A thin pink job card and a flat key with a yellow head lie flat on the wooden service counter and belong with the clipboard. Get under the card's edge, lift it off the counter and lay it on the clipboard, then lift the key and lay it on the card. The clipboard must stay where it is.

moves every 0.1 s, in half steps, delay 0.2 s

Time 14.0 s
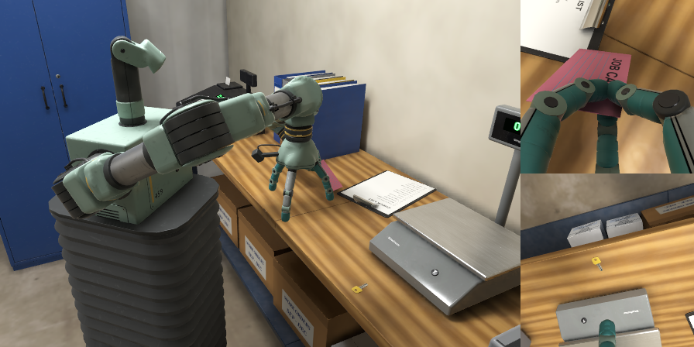C526 R520622456500600500534500594142t500418647i571541647m429541647e474562402 L556664592562562452472460413000t500507646i506498646m491495646e531598558

L637496485497522494500
L635498486497520494500
L623508486497518494500
L609520488497514494500
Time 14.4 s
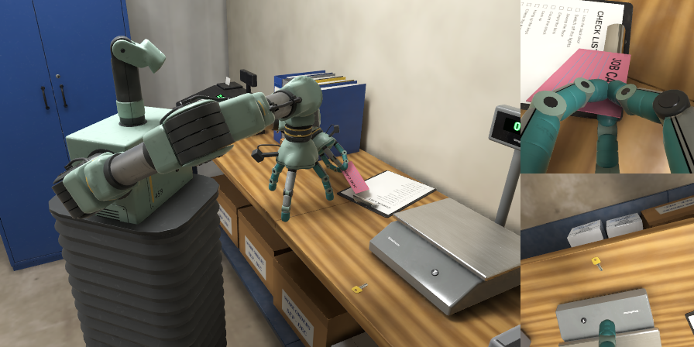C526 R520622456500600500534500594142t500418647i571541647m429541647e474562402 L580664589556560442460459418000t500507646i506498646m491495645e531610558

L584530492
L560532495499502496500
L532522499
hold
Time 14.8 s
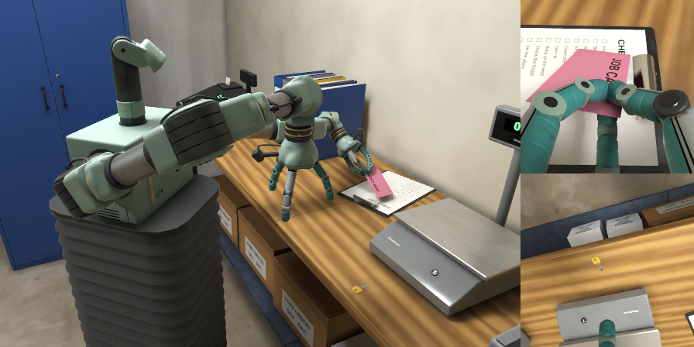C526 R520622456500600500534500594142t500418647i571541647m429541647e474562402 L598668586551558436452458423000t500507646i506498646m491495645e528620568

L501498504
L496496501t500495497i491504495m506503496
hold
Lm506503497
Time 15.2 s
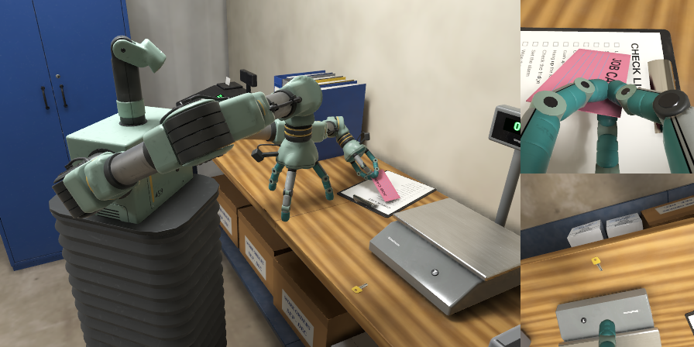C526 R519622456500600500534500594142t500418647i571541647m429541647e474562402 L601671586552557437452458423000t500507646i506498646m491495645e527622570

hold
hold
L492494499
hold
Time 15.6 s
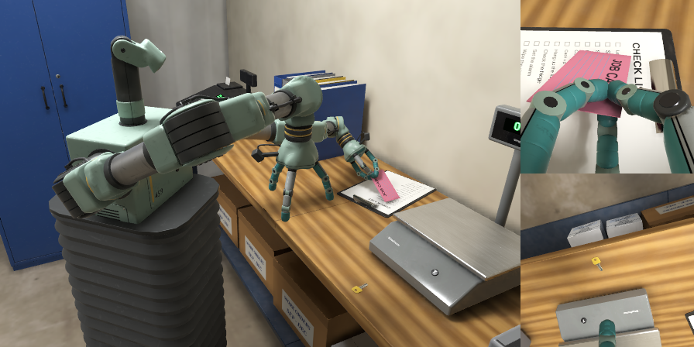C526 R520622456500600500534500594142t500418647i571541647m429541647e474562402 L601671587553557437452459422001t500507646i506498646m491495645e527622570

hold
hold
L495502497507500503500t500496498i493503496m505503497
L497508494511500508500t500499499i498501499m502501499
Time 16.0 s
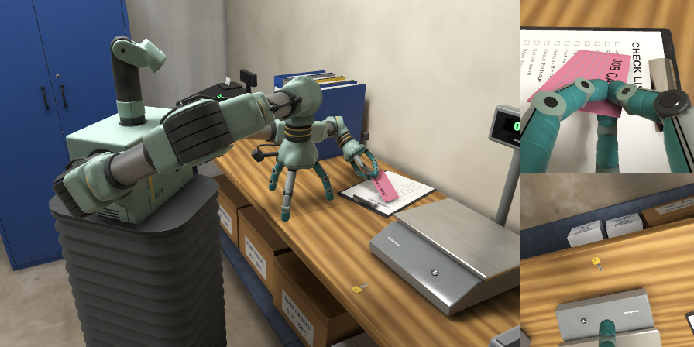C526 R520622456500600500534500594142t500418647i571541647m429541647e474562402 L601671587553557437452459422001t500507646i506498646m491495645e527622569

L501518492521500517500t500501500i501500500m499500500
L502524490528500522500t500502500i502499500m498499500
L502530490534500527500t500503500i502498500m497498500
L502532490537500529500t500504500i503497500m497498500
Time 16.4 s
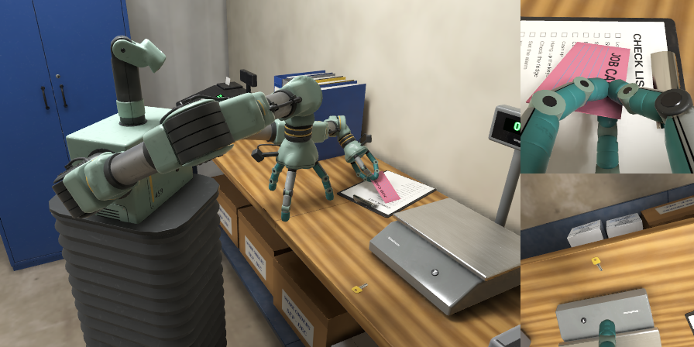C526 R520622456500600500534500594142t500418647i571541647m429541647e474562402 L602673586549565442455462420003t500509646i508497647m489494646e528621568

L500532490537500529500t500511500i511492500m490494500
L497528494537500529500i511492500m490494501
L490520501532500526500m493496501
L484510513525500520500t500503500i503498500m499499500
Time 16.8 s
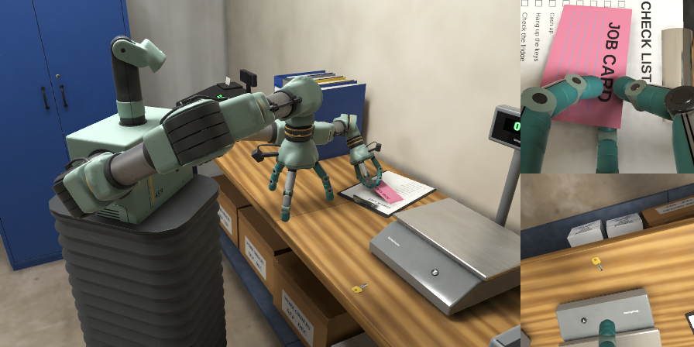C526 R520622456500600500534500594142t500418647i571541647m429541647e474562402 L602681585535584459461473412024t500519646i516491647m481489646e529621563

L473502524m502501500
L465494534t500501501
L460488540
L460480540497500496500
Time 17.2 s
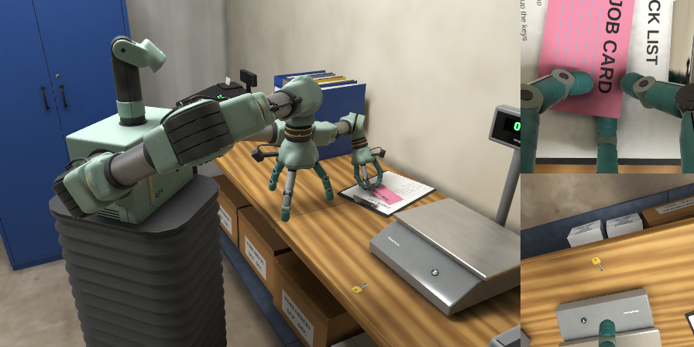C526 R520622456500600500534500594142t500418647i571541647m429541647e474562402 L600683588527591468463479410029t500522646i520489647m480488646e529621563

L468454531488500490500
L478430517479500483500
L487422508477500481500
L490434501480500485500
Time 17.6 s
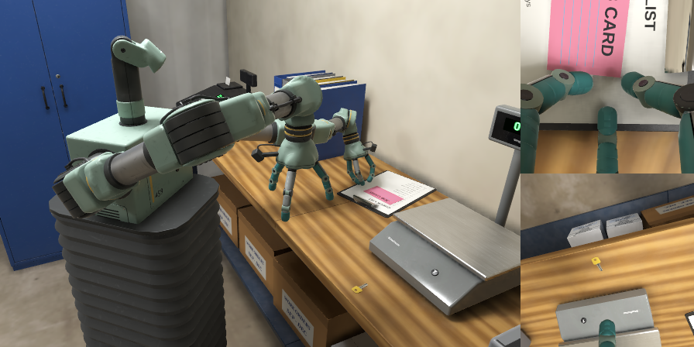C526 R520622456500600500534500594142t500418647i571541647m429541647e474562402 L595679595529589465462477410029t500522647i519489647m480489647e529621563

L494458499488500490500
hold
L496490499498500498500
hold
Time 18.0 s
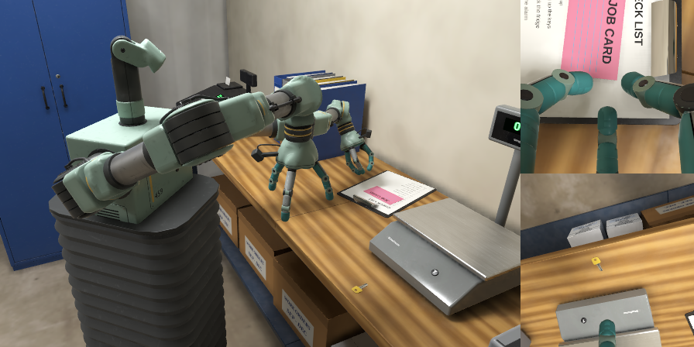C526 R519622456500600500534500594142t500418647i571541647m429541647e474562402 L594669595537582456460472413029t500522647i519489647m480489647e529615565

hold
hold
Lt500497501i497501501m497498500
Lm494496502
Lt500497501i497502501m494496502
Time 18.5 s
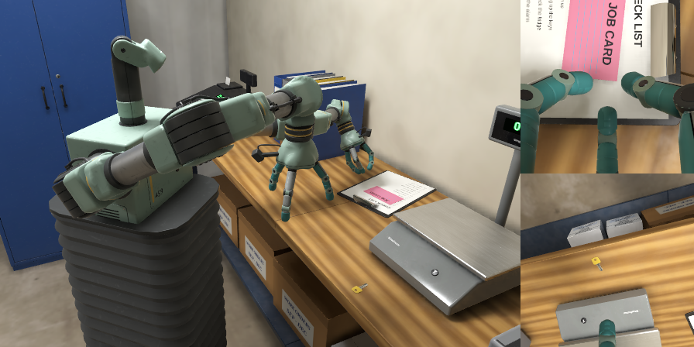C526 R520622456500600500534500594142t500418647i571541647m429541647e474562402 L594669595537582456460471413029t500522647i519489647m480489647e529615565

Lt500496501m494496502
Li497502500m494496501
Lt500495500m494497501
Lt500494499i497502500m494497501
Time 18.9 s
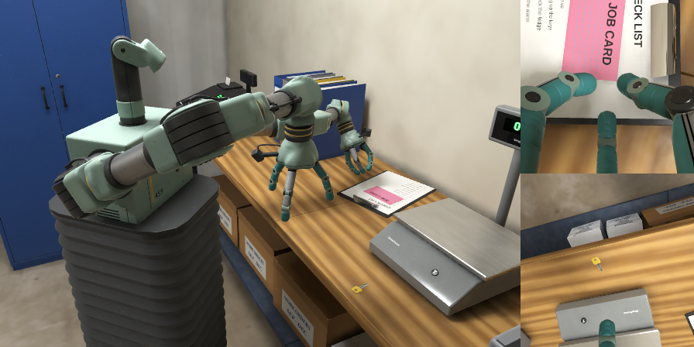C526 R520622456500600500534500594142t500418647i571541647m429541647e474562402 L594669595537582456460471413029t500517649i516491648m473484649e529615565

Lt500493498i497502500m494497500
Lt500495498m495497500
Lt500497499i497502500m495497500
Li496502500m495497500
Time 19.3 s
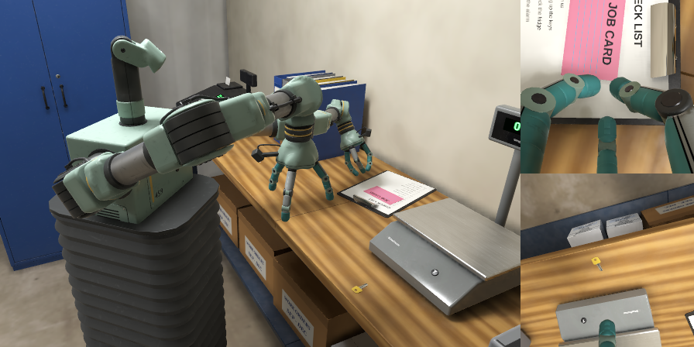C526 R520622456500600500534500594142t500418647i571541647m429541647e474562402 L594669595537582456460471413027t500510647i513493648m466480649e529615565

Li496502499m495497500
Li496502499m495497500
Lm496498500
Lm496498499
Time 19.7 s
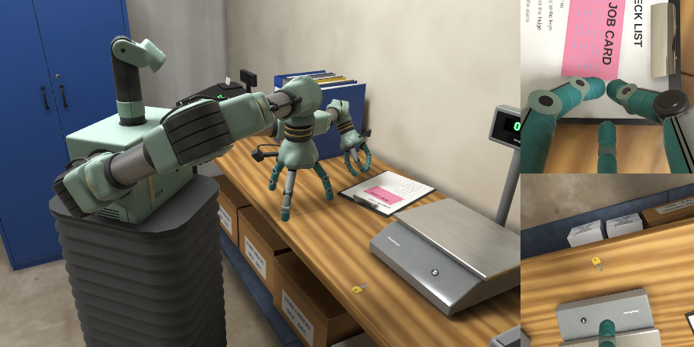C526 R520622456500600500534500594142t500418647i571541647m429541647e474562402 L594669595537582456460471413027t500508647i508495647m460477649e529615565

Lm496498499
L497496496m496498499
Lm495497499
Lm495497499
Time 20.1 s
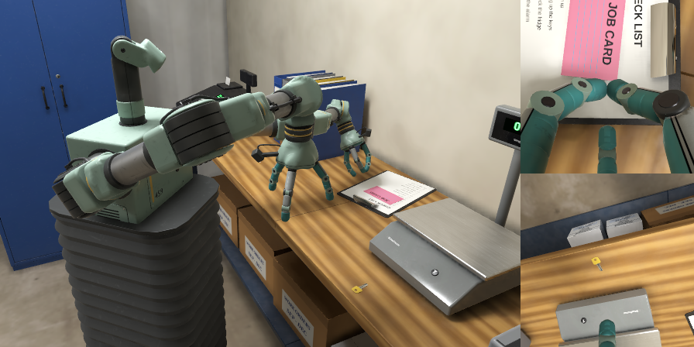C526 R520622456500600500534500594142t500418647i571541647m429541647e474562402 L594669595537582456460471413030t500508647i508496647m455474649e529615565

Lm495497499
Lm495497499
Lm496497499
Lm497498499
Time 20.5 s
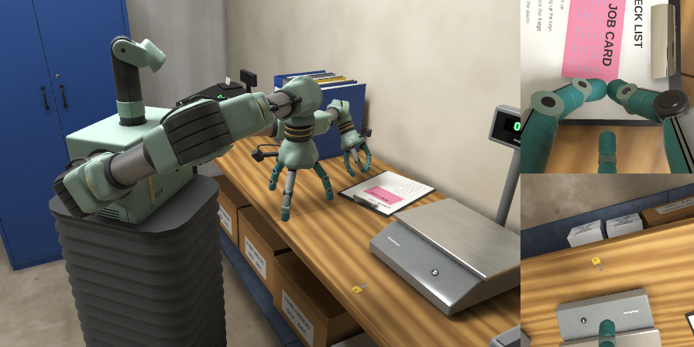C526 R520622456500600500534500594142t500418647i571541647m429541647e474562402 L594669595537582456460471413034t500508647i508496647m450471648e529615565

hold
Le494528503
Le493544507
Le489556510
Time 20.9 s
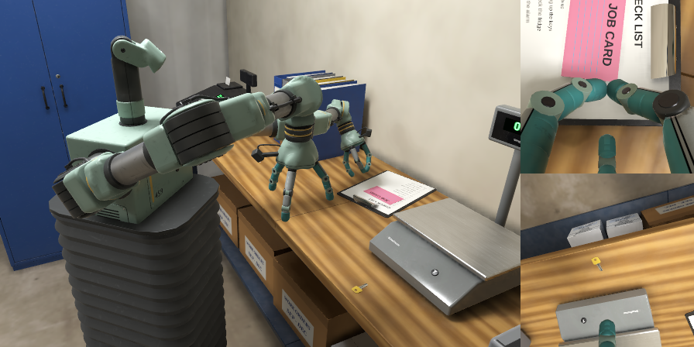C526 R520622456500600500534500594142t500418647i571541647m429541647e474562402 L594668595537582456460471413036t500508647i508496647m447469647e529616565

L495496497e486556514
Le485552518
Le483550523
Le482546525
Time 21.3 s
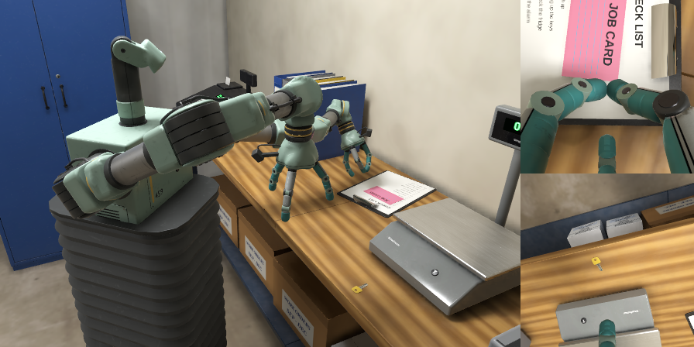C526 R520622456500600500534500594142t500418647i571541647m429541647e474562402 L594668595537582456460471413037t500508647i508496647m447469646e527625567

Le480542529
Le478536532
Le478532532
R495498497 L493496497e480528529
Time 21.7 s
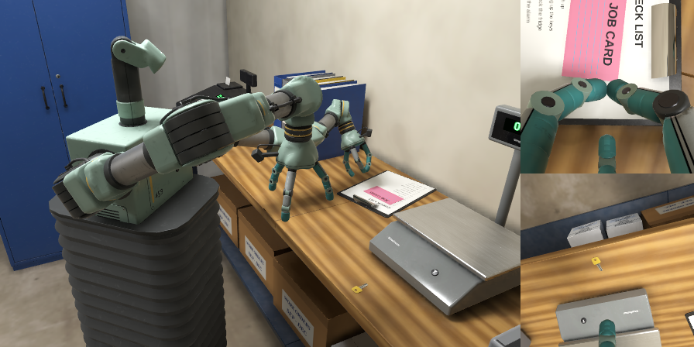C526 R520622456500600500534500594142t500418647i571541647m429541647e474562402 L594668595537582456460471413037t500508647i508496647m447469646e524633571

R492494487 L490494489503506495500e487526510
R488490472 L487494478509514491500
R478480447 L480492461520528483500
R470474422 L473492441529540475500
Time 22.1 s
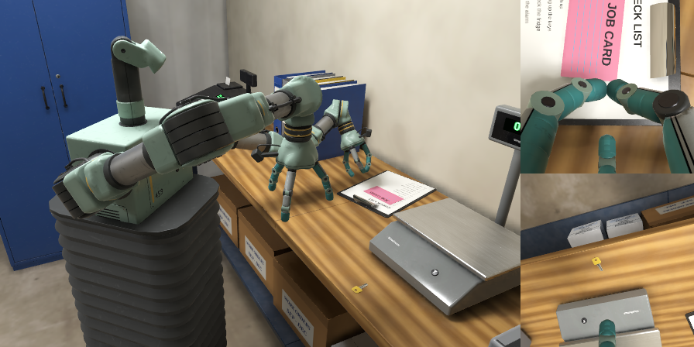C526 R519621455500600500534500594142t500418647i571541647m429541647e473562401 L594668594537582457457474414037t500508647i508496647m447469646e521638574

R463466400 L466490424536552470500
R457462387 L463490415542560467500
R454460382 L460490409544566467500e460574488
R454460380 L460490407546568469500e459564494
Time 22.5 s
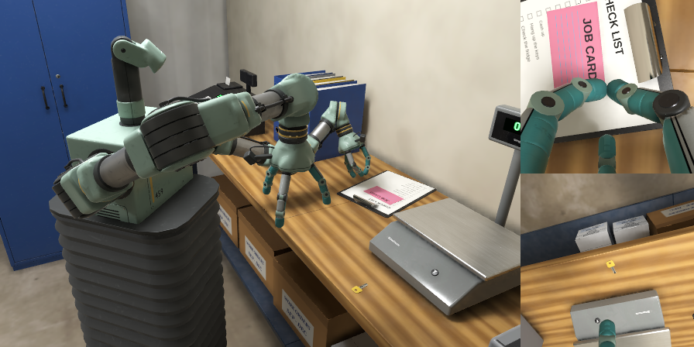C526 R515618442500600500534500594142t500418647i571541647m429541647e467560393 L591668585539584462437494423037t500508647i508496647m447469646e518648570

R456460379 L460492407546570471500e462554500
R456460379 L460492407546570473500
R456460379 L462492407546570473500
R454460380 L462490407549570474500
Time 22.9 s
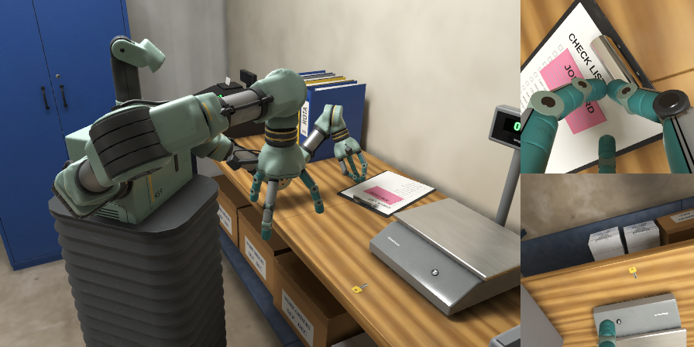C526 R507610420500600500534500594142t500418647i571541647m429541647e450558379 L584667568541587471413528460037t500508647i508496647m447469646e509662569

R454460380 L462490407549570476500
R456462379 L460490409549570478500
R459464391 L460490409548570481500
R464468406 L460492409548570483500e502492512
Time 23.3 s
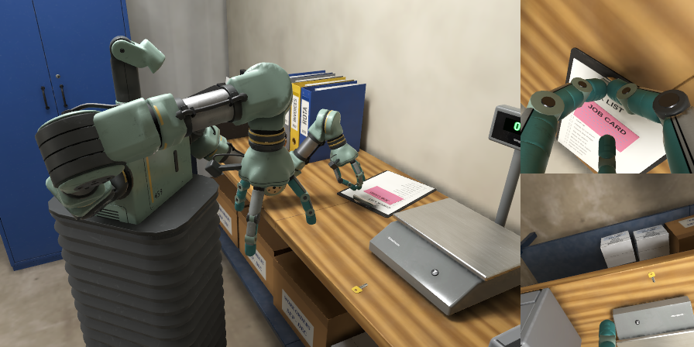C526 R500604399500600501534499594142t500418647i571541647m429541647e436557371 L578665552543588480411545508037t500508647i508496647m447469646e506666570

R474476431 L462492409550570484500e510482513
R481484454 L462492411550572484500e518474511
R491490477 L464492410551572486500
L464494410551572488500
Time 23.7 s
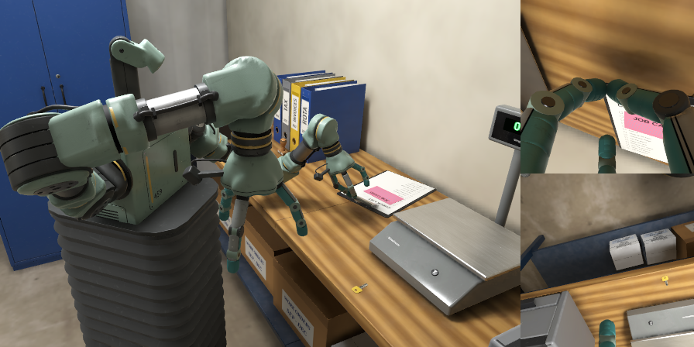C526 R496600387500600501534499594142t500418647i571541647m429541647e430556369 L573665539545588487426545550037t500508647i508496647m447469646e506665572

L466494408551570492500
L466496408551570492500
L468498408552570494500
R496498501 L472500407552570496500
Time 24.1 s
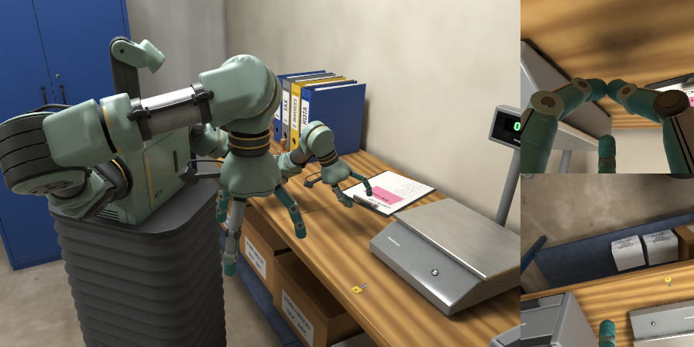C526 R496599385500600500534500594142t500418647i571541647m429541647e428556369 L567664522547588496461524589037t500508647i508496647m447469646e513656572

L474500405554570498500
L478502404555570500500
L480506404555570502500
L483508403555568502500
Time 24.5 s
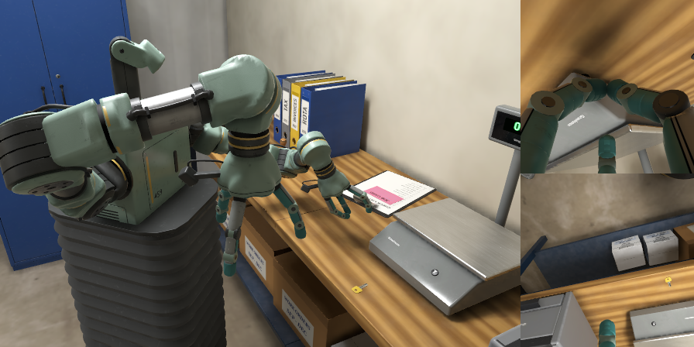C526 R495600384500600500534500594142t500418647i571541647m429541647e428556369 L563665506548587505501494600037t500508647i508496647m447469646e521646564

L485510401553568504500
L487510401554568506500
L487512401556568508500
L489514401556568510500
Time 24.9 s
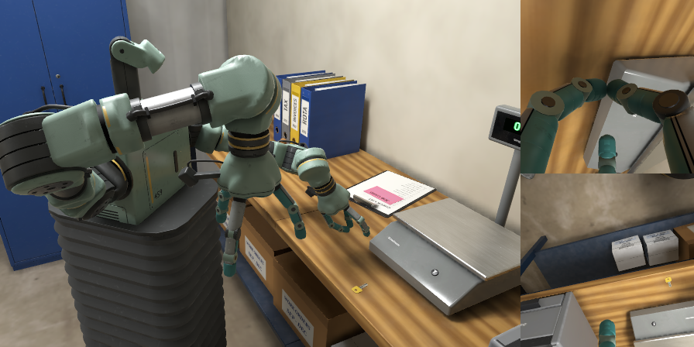C526 R495600384500600500534500594142t500418647i571541647m429541647e428556368 L561666492550586512535467588037t500508647i508496647m447469646e526639553

L486528405554566510500
L485542411550560511500
L483550428542550510500
L484548446531538507500
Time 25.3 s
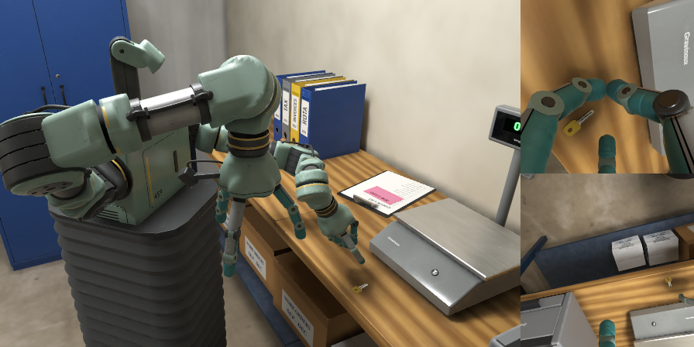C526 R495600384500600500534500594142t500418647i571541647m429541647e428556368 L559671473551583522568446549037t500508647i508496647m447469646e528633530

L487534470519524505500
Le487522480
hold
hold
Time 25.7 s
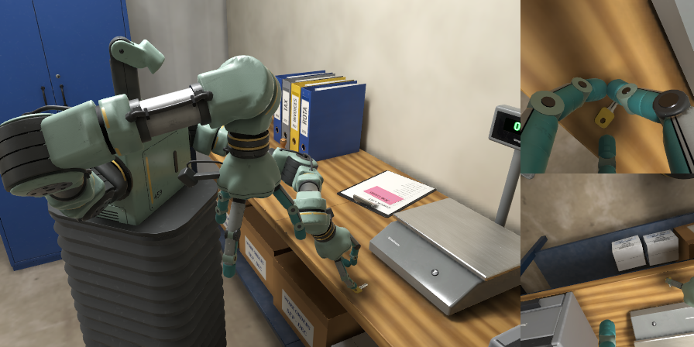C526 R495600384500600500534500594142t500418647i571541647m429541647e428556368 L557678466552582525577443528037t500508647i508496647m447469646e526635522

hold
L498498502
hold
hold
R497496507 L501498506
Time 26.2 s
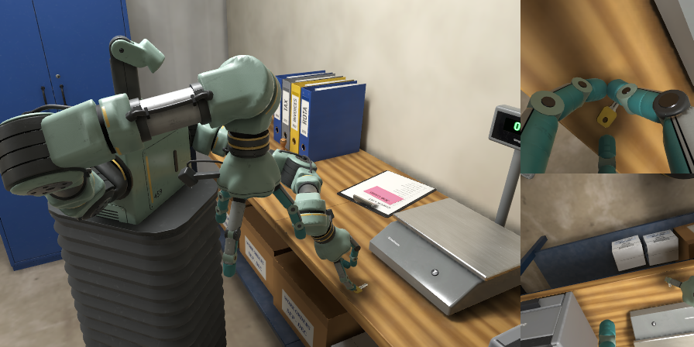C526 R495600384500600500534500594142t500418647i571541647m429541647e428556368 L557678466552582525577443527037t500508647i508496647m447469646e525636521

R497494507 L503500508
hold
hold
hold
L498496502
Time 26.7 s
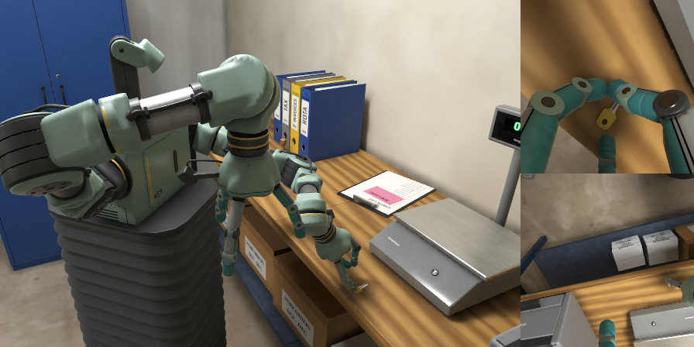C526 R495599384500600500534500594142t500418647i571541647m429541647e428556368 L558678466552582525577443528037t500508647i508496647m447469646e525637522

hold
L499496504
L510500513
L522502523
L522510523e494528513
L515514516e491530507
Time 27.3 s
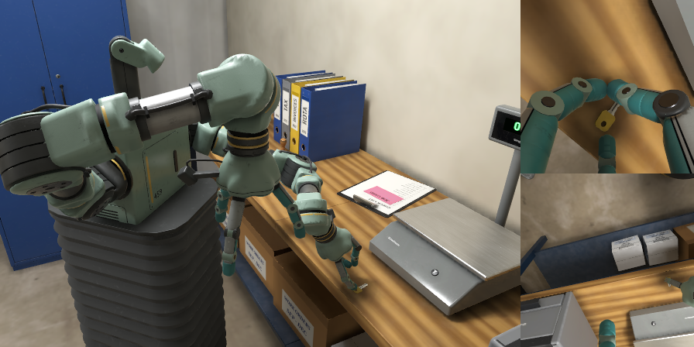C526 R495599384500600500534500594142t500418647i571541647m429541647e428556368 L559679468552582525577443528037t500508647i508496647m447469646e525637523

L503518508e488532500
L501516504
hold
L496508503
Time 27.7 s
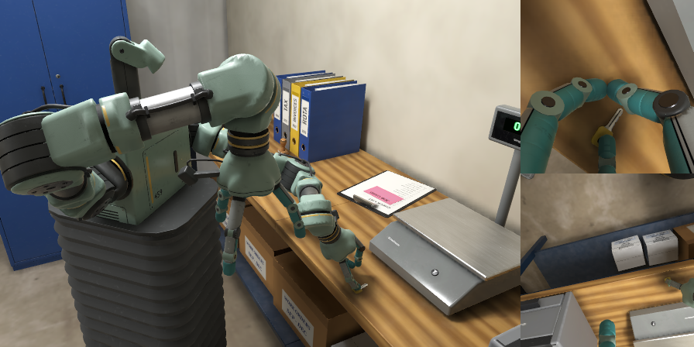C526 R495599385500600500534500594142t500418647i571541647m429541647e428556369 L561681469552582525577443528036t500508647i508496647m447469646e525641525

L492506501502500500500m500498500
L486504498504500497500
L477504493505500495500
L466502489505500495500
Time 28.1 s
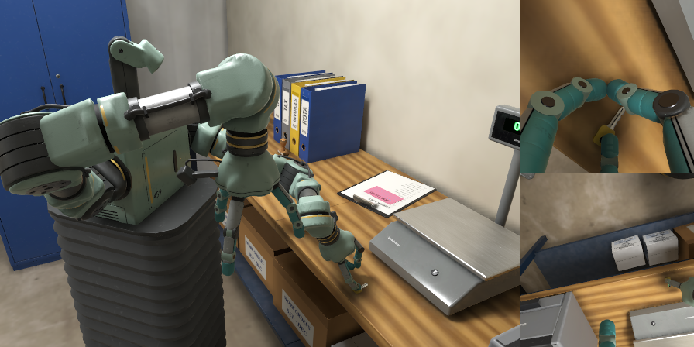C526 R495599384500600500534500594142t500418647i571541647m429541647e428556369 L561682469553582524577442528035t500508647i508496647m447474646e524642524

L466498489505500493500
L466498491
L477498493
L488498498
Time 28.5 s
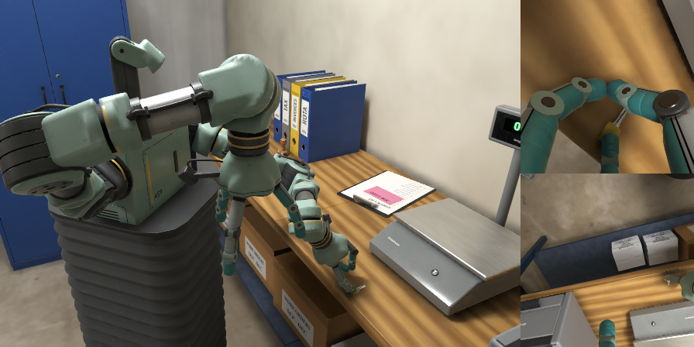C526 R495599384500600500534500594142t500418647i571541647m429541647e428556369 L556682467555579526575439527034t500508647i508496647m448474646e524641522

L494488501
L498474502502502500500
L498466498508508501500
L495464493514516502500
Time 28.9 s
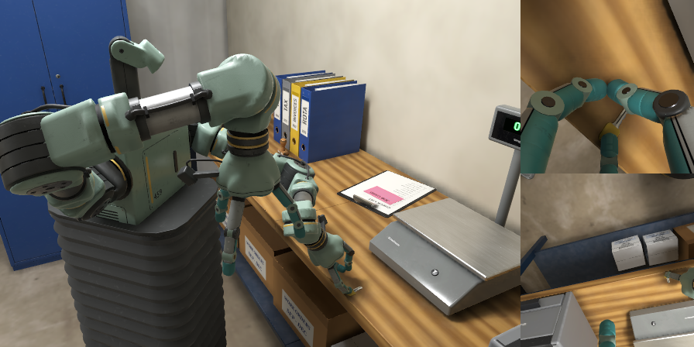C526 R495599384500600500534500594142t500418647i571541647m429541647e428556369 L554681466555579526575439526035t500508647i508496647m448471646e524639521

L491468481527530504500
L490474473537544505500
L489480465546552507500
L486484464550554507500
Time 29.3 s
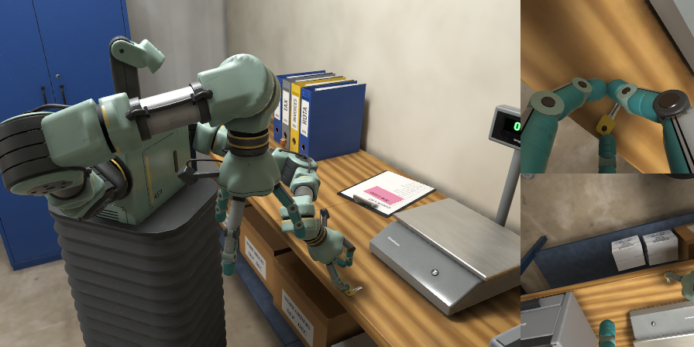C526 R495599384500600500534500594142t500418647i571541647m429541647e428556369 L554676463558576528578438507036t500508647i508496647m447470646e526632517

L478500459550552507500
L471518456548548507500
L465536453544544508500
L463540453542540508500e463526439
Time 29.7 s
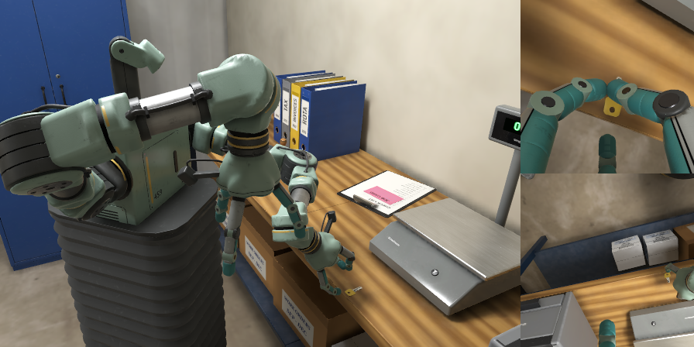C526 R495599384500600500534500594142t500418647i571541647m429541647e428556369 L551676456564570531577446466036t500508647i508496647m447470646e524627508

L466538461535534507500e461536445
L473528470529526506500
L483518482519516503500
hold
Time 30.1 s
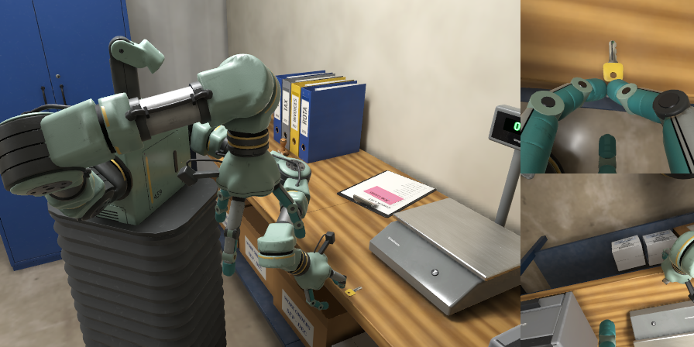C526 R495599384500600500534500594142t500418647i571541647m429541647e428556369 L546682449567566533569459440036t500508647i508496647m447470646e518631498

hold
hold
L512500510
L527504516
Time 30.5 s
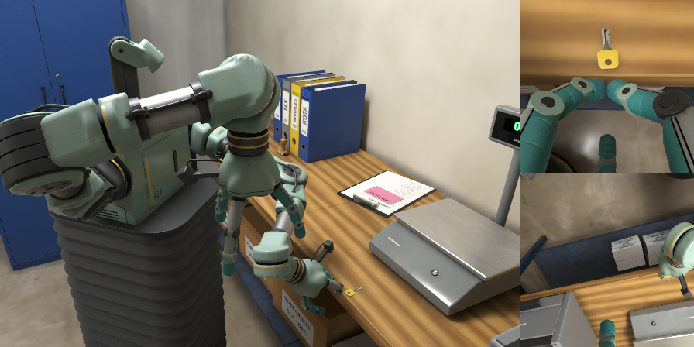C526 R495599384500600500534500594142t500418647i571541647m429541647e428556369 L545683448568565533567463436036t500508647i508496647m447470646e517632497

L542508522500500498500e504534526
L546510525e502538528
L544512526
L536514521500500498500
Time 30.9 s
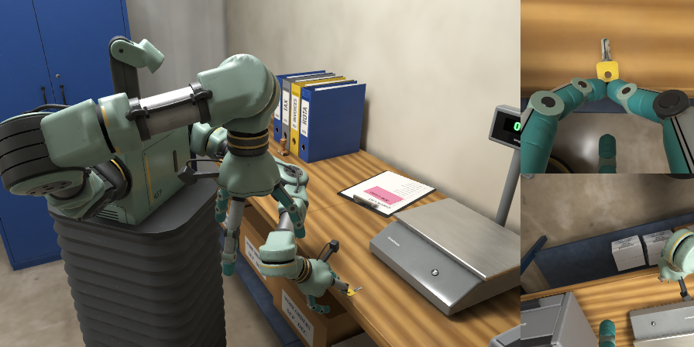C526 R495599384500600500534500594142t500418647i571541647m429541647e428556369 L550684450568565533567462436036t500508647i508496647m447470646e517634499

L524516515e492536511
L512516510e489536506
L505510505
L499506504i498499499
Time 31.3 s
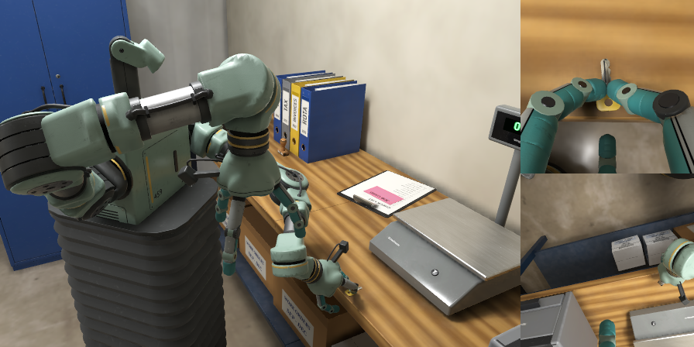C526 R495599384500600500534500594142t500418647i571541647m429541647e428556369 L556687453569565533567462436036t500508647i508497647m447470646e517641503

L490502500502500498500
L479502495501500496500t500498499
L470502490503500495500t500497499
L466502489501500496500t500496499
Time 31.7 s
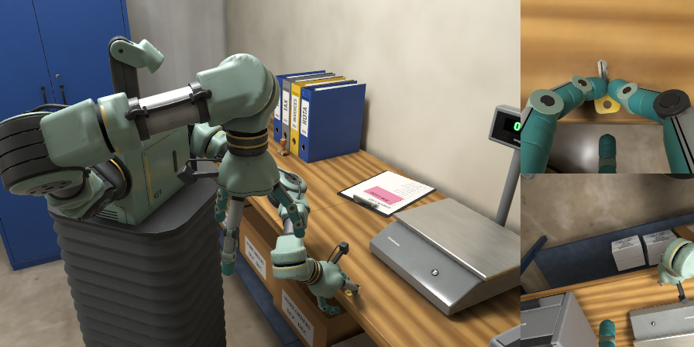C526 R495599385500600500534500594142t500418647i571541647m429541647e428556369 L555688452570563533566461436037t500509647i509497647m447470646e516642503

L474502492502500498500
L483502496t500496498
hold
hold
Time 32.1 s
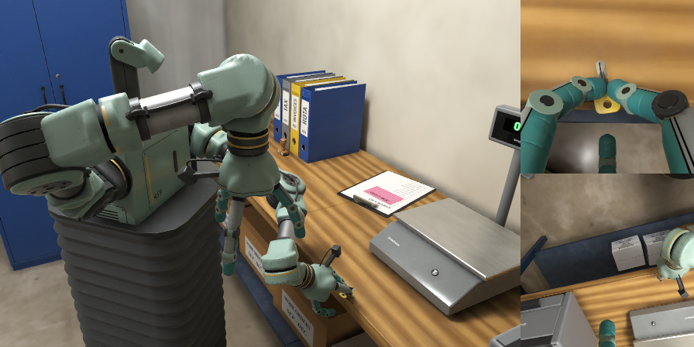C526 R495599384500600500534500594142t500418647i571541647m429541647e428556369 L552688451572561534565460435036t500508647i509496647m447470646e515641500

Lt500497498i498500499
hold
Lt500501500m505503500
hold
Lm505503500
Lm505503500
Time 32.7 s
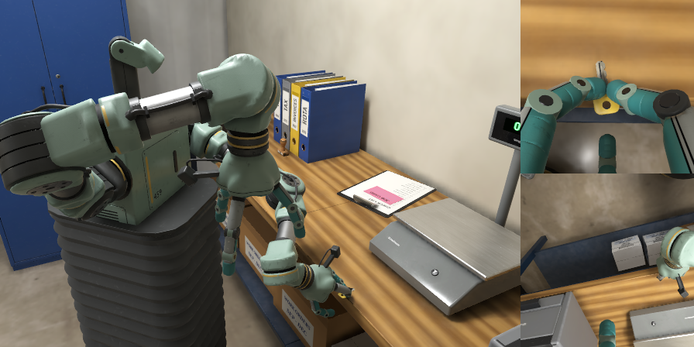C526 R495599384500600500534500594142t500418647i571541647m429541647e428556369 L551688450571561534565460435035t500508646i509496647m450471646e515641500

Li499499500m505503501
Lm505503501
Lm505502500
Lm504502500
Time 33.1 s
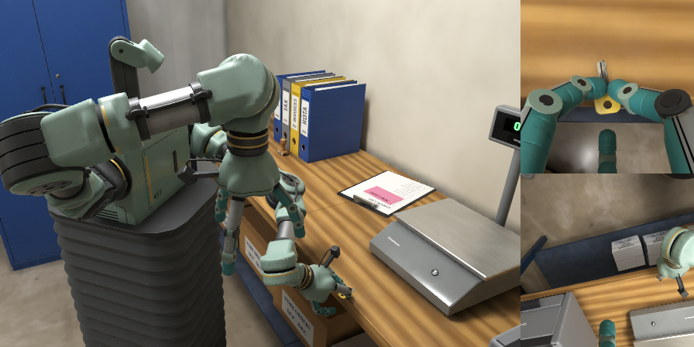C526 R495599384500600500534500594142t500418647i571541647m429541647e428556369 L551688450571561534565460435031t500509647i509496647m455474646e515641500

Lm504502500
Lm504503500
Lm504503500
Lm504503500
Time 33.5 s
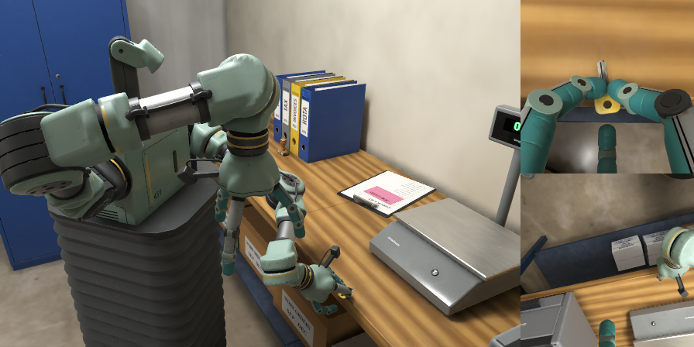C526 R495599384500600500534500594142t500418647i571541647m429541647e428556369 L551688450571561534565460435027t500509647i509496647m460477647e515641500

Lm505502500
Lm505502500
Lm505502500
Lm505503500
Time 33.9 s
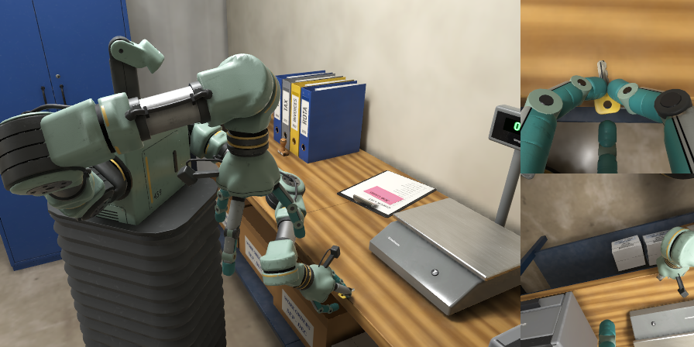C526 R495599384500600500534500594142t500418647i571541647m429541647e428556369 L551688450571561534565460435023t500509647i509496647m466480647e515641500

Lm505503500
Lm505503500
Lm505503500
Lm505503500
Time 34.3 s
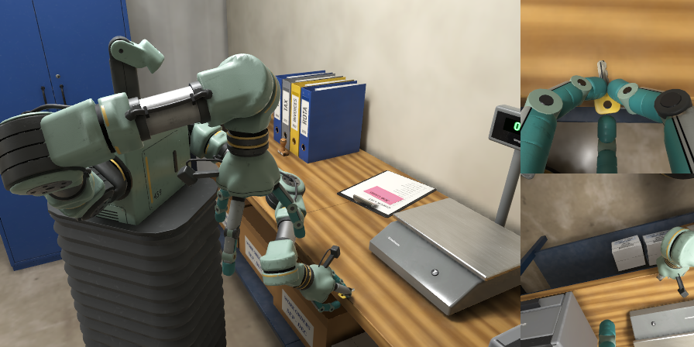C526 R495599384500600500534500594142t500418647i571541647m429541647e428556369 L551688450571561534565460435018t500509647i509496647m472484647e515641500

Lm505503500
Lm505503500
Lm505503500
Lm505503500
